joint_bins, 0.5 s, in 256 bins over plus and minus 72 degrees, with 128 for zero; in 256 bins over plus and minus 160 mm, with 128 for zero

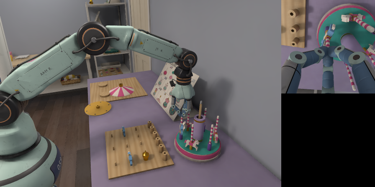R joints 2 49 60 0 66 21, 641 -26 181, 0 0 -100, 92 -40 0, 0, tips 0 -6 147, 5 3 146, -5 3 146. Torso joints 305. Base. Camera 289 -650 616, 23 88 -42, 96 -28 -5

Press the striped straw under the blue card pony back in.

128 125 128 128 130 128 0 128 122 130 135 132 132 122 131 132 128 128 128 128
